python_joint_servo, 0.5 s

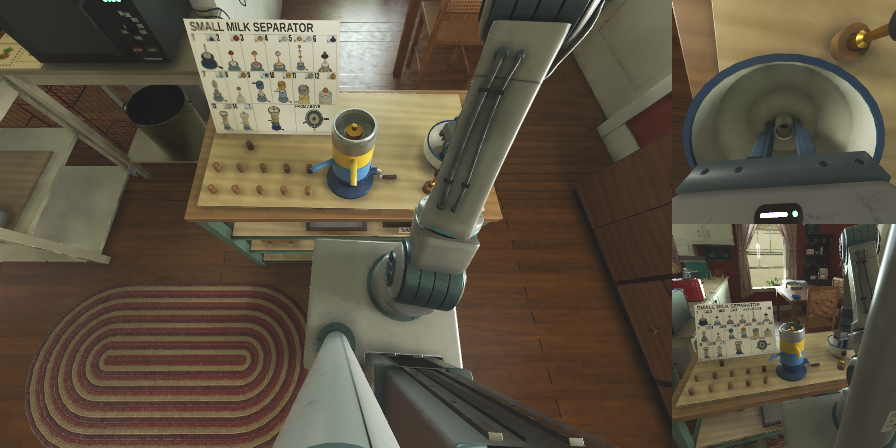R joints 6 34 -21 114 20 35 -52, 481 -179 47, -1 0 -100, -21 98 0, 27. Torso joints 453. Base. Head 3 69. Camera -21 153 678, 36 2 -93, 5 -100 0
arm.servo_j([0.110, 0.600, -0.361, 1.996, 0.347, 0.612, -0.916])
arm.gripper.move(0.027)
torso.move(0.453)
base.move(0.000, 0.000, 0.000)
head.move(0.053, 1.201)

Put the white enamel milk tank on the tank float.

arm.servo_j([0.064, 0.509, -0.403, 1.994, 0.294, 0.702, -0.862])
arm.gripper.move(0.017)
